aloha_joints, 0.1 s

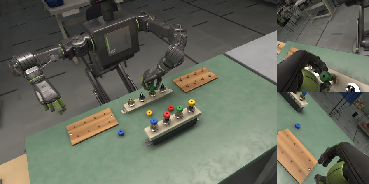R joints 72 92 -44 105 95 -81 5, 401 -465 148, -1 0 -100, 99 15 -1, 25, tips 15 27 125, 23 66 125, 6 67 125, -10 41 66, -21 38 59. L joints 93 4 -77 53 121 -97 -80, 483 -44 80, 1 0 -100, 69 72 1, 22, tips 16 -29 124, 24 -66 126, 6 -66 125, -10 -43 56, -22 -42 51. Torso joints 277. Base. Camera 1113 -468 743, -65 35 -67, 55 83 -10
[1.622, 0.077, -1.345, 0.920, 2.117, -1.690, -1.393, 0.23, 0.016, -0.029, 0.124, 0.024, -0.066, 0.126, 0.006, -0.066, 0.125, -0.010, -0.043, 0.056, -0.022, -0.042, 0.051, 1.263, 1.613, -0.766, 1.825, 1.654, -1.413, 0.094, 0.26, 0.015, 0.027, 0.125, 0.023, 0.066, 0.125, 0.006, 0.067, 0.125, -0.010, 0.041, 0.066, -0.021, 0.038, 0.059, 0.277, 0.000, 0.000, 0.000]

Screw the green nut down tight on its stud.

[1.611, 0.153, -1.345, 1.050, 2.095, -1.568, -1.193, 0.31, 0.015, -0.023, 0.124, 0.024, -0.071, 0.126, 0.006, -0.071, 0.125, -0.010, -0.042, 0.056, -0.022, -0.041, 0.052, 1.261, 1.615, -0.768, 1.828, 1.654, -1.409, 0.095, 0.26, 0.015, 0.027, 0.125, 0.023, 0.066, 0.125, 0.006, 0.068, 0.125, -0.010, 0.041, 0.066, -0.021, 0.039, 0.059, 0.278, 0.000, 0.000, 0.000]
